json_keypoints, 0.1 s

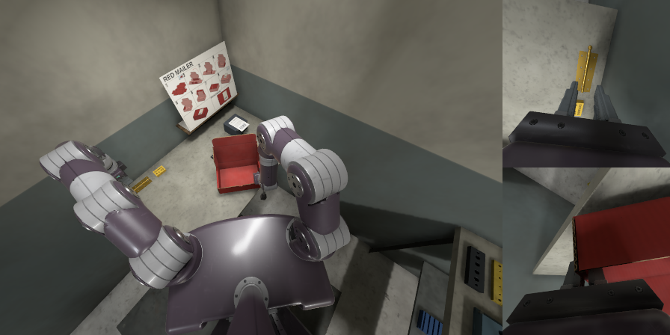R 427 -118 68, 61 1 -80, -2 100 0, 13. L 469 553 119, 8 7 -99, 75 66 11, 32. Base. Camera 12 -5 865, 50 -8 -86, -14 -99 0
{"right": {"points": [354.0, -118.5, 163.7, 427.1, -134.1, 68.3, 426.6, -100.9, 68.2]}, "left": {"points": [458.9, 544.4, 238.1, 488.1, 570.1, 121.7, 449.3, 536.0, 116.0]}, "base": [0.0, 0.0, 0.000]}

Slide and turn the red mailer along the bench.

{"right": {"points": [353.1, -119.8, 164.0, 426.2, -128.4, 68.7, 425.9, -108.4, 68.7]}, "left": {"points": [458.0, 543.3, 239.2, 487.5, 569.0, 122.8, 448.6, 534.9, 117.1]}, "base": [-0.2, -0.3, 0.001]}
